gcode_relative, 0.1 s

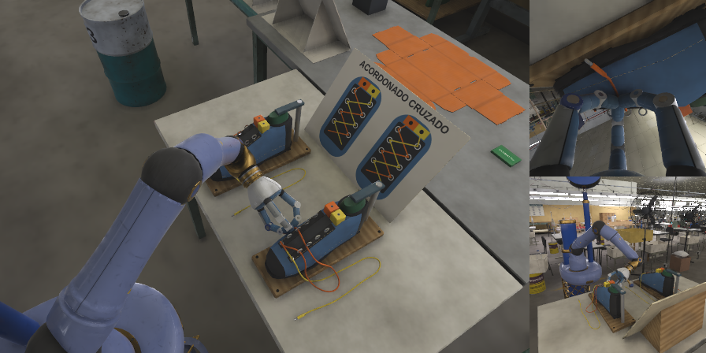R 551 54 90, 18 -91 -38, 57 -22 79, 0, tips 0 -7 133, 8 4 133, -5 3 133. Base. Camera 279 -277 856, 31 53 -79, 86 -50 0

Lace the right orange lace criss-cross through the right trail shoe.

G91 G1 X0.0 Y0.0 Z0.0 A0.0 B0.0 C0.0 S0.5
